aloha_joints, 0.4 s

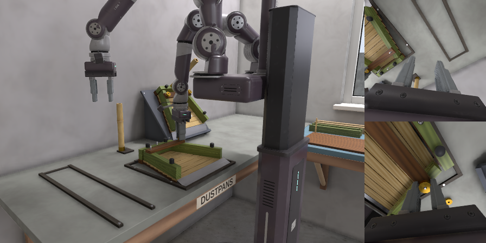R joints -51 49 27 96 1 8 167, 282 86 89, -1 -1 -100, 90 -44 0, 24. L joints 42 2 53 82 1 42 -88, 333 435 289, 1 -1 -100, 71 70 0, 43. Torso joints 826. Base. Camera -456 922 388, 64 -74 -20, -75 -66 0
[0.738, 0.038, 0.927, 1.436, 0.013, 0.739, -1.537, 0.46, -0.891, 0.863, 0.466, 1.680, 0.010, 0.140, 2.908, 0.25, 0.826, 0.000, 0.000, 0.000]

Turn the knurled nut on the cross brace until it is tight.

[0.738, 0.038, 0.927, 1.436, 0.013, 0.739, -1.536, 0.46, -0.890, 0.859, 0.466, 1.683, 0.006, 0.144, 2.872, 0.37, 0.826, 0.000, 0.000, 0.000]
